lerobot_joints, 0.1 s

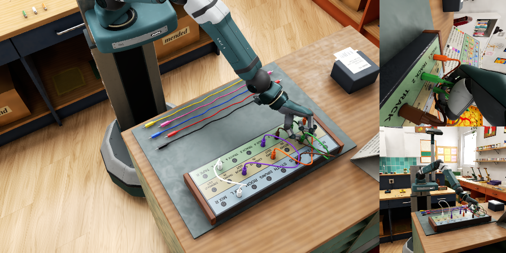R joints -32 60 79 -18 -64, 718 383 88, 76 -17 -63, 21 98 0, 1, tips 16 35 106, 18 57 109, 6 45 62. Torso joints 706. Base. Camera 1245 -135 1147, -56 16 -81, 38 92 -7
{"j1.pos": -31.9, "j2.pos": 60.3, "j3.pos": 78.6, "j4.pos": -18.5, "j5.pos": -63.8, "grip.pos": 1, "thumb_x.pos": 16.3, "thumb_y.pos": 34.6, "thumb_z.pos": 106.3, "index_x.pos": 18.2, "index_y.pos": 57.0, "index_z.pos": 109.1, "middle_x.pos": 6.3, "middle_y.pos": 44.7, "middle_z.pos": 62.5, "t1.pos": 705.6, "forward.pos": 0.0, "left.pos": 0.0, "turn_left.pos": 0.0}

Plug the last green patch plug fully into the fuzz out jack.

{"j1.pos": -32.2, "j2.pos": 60.2, "j3.pos": 78.7, "j4.pos": -16.7, "j5.pos": -61.6, "grip.pos": 0, "thumb_x.pos": 18.8, "thumb_y.pos": 46.1, "thumb_z.pos": 100.8, "index_x.pos": 20.8, "index_y.pos": 45.4, "index_z.pos": 101.6, "middle_x.pos": 6.3, "middle_y.pos": 44.6, "middle_z.pos": 63.0, "t1.pos": 705.4, "forward.pos": 0.0, "left.pos": 0.0, "turn_left.pos": 0.0}
